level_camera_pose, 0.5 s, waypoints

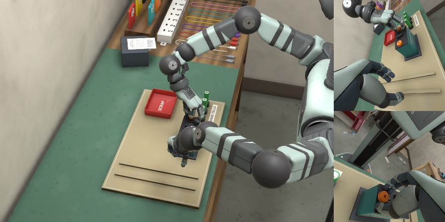R 113 1274 1414, 0 100 0, 77 0 -64, 29, tips 12 18 104, 20 60 105, 5 59 105, -8 34 52. L 65 1236 1176, 0 100 0, 37 0 -93, 34, tips 13 -16 104, 20 -62 105, 5 -62 105, -8 -34 55. Base. Camera 2236, 1 66 75, 100 -2 0
R528818603500600500577500436029t500500500i500500500m500500500r500500500 L516809544500600500537500407034t500500500i500500500m500500500r500500500 B500500500

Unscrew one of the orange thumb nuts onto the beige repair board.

R528818604500600500487500401028r500500504 L516809544500600500537500407033t500501500r499500500
